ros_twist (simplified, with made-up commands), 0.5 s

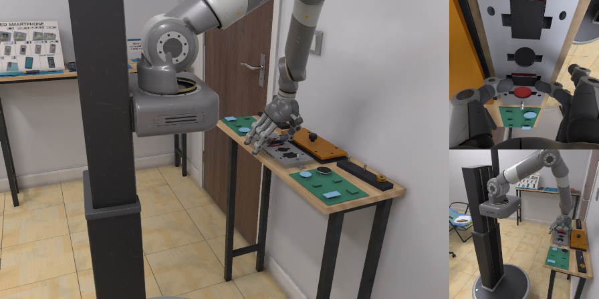R 485 257 878, -3 21 -98, -100 -10 1, 39, tips 0 -32 158, 30 94 176, 0 30 160, -30 95 176. Base. Camera -132 -935 1427, 31 86 -40, 95 -32 3

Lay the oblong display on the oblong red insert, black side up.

twist: {linear: {x: 0.005, y: -0.001, z: -0.010}, angular: {x: 0.00, y: -0.01, z: 0.01}}
gripper: {position: 0.024}
thumb: {thumb_x: 0.000, thumb_y: 0.000, thumb_z: 0.000}
index: {index_x: 0.000, index_y: 0.000, index_z: 0.000}
middle: {middle_x: 0.000, middle_y: 0.000, middle_z: 0.000}
ring: {ring_x: 0.000, ring_y: 0.000, ring_z: 0.000}
cmd_vel: {linear: {x: 0.000, y: 0.000}, angular: {z: 0.000}}
